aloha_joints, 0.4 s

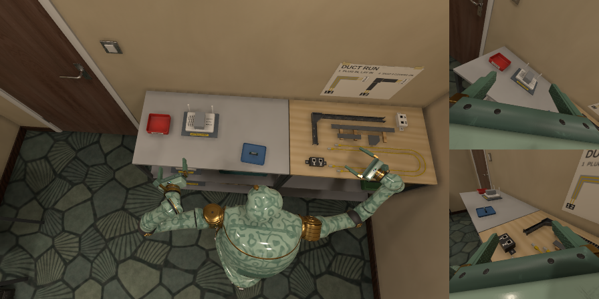R joints 49 58 33 92 -102 114 -89, 530 -451 179, 59 78 -21, 80 -53 27, 110. L joints 98 107 6 126 -122 123 18, 335 439 338, 90 23 -37, 36 -88 32, 110. Torso joints 103. Base. Camera 45 172 1457, 33 4 -94, 12 -99 0
[1.718, 1.869, 0.111, 2.204, -2.122, 2.153, 0.311, 1.00, 0.862, 1.020, 0.568, 1.608, -1.784, 1.988, -1.549, 1.00, 0.103, 0.000, 0.000, 0.000]

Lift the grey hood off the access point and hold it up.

[1.707, 1.889, 0.101, 2.201, -2.095, 2.120, 0.326, 1.00, 0.827, 1.051, 0.558, 1.605, -1.727, 1.941, -1.538, 1.00, 0.108, 0.000, 0.000, 0.000]
